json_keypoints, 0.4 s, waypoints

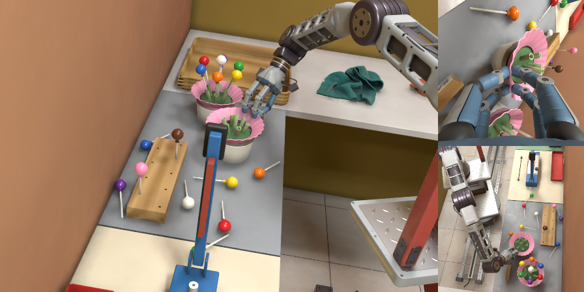R 834 251 118, -38 55 -75, -42 62 66, 0, tips 18 -7 146, 18 7 146, -18 7 146, -18 -7 146. Base. Camera -430 751 896, 79 -26 -56, -23 -97 11
{"arm": {"points": [879.2, 185.0, 207.4, 838.2, 244.6, 111.1, 829.7, 256.9, 124.4], "thumb": [18.5, -7.3, 145.9], "index": [18.4, 6.6, 146.0], "middle": [-18.4, 7.0, 146.0], "ring": [-18.4, -6.8, 145.9]}, "base": [0.0, 0.0, 0.000]}

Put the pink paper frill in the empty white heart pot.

{"arm": {"points": [877.9, 186.9, 191.9, 836.9, 246.8, 95.8, 828.4, 259.1, 109.2], "thumb": [18.4, 0.3, 142.3], "index": [18.4, -4.7, 140.6], "middle": [-18.4, -4.8, 140.5], "ring": [-18.4, 4.3, 140.8]}, "base": [0.2, -0.1, 0.000]}
